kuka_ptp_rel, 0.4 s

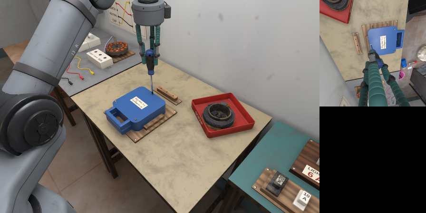R joints -15 17 50 47 -31 102 44, 681 34 229, -3 2 -100, -98 -21 2, 36. Torso joints 802. Base. Camera 106 -282 594, 65 33 -68, 42 -91 -4

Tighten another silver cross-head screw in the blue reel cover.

PTP_REL {A1 -2.68, A2 3.81, A3 0.67, A4 -0.95, A5 0.00, A6 0.13, A7 18.75}
GRIP(0.0)
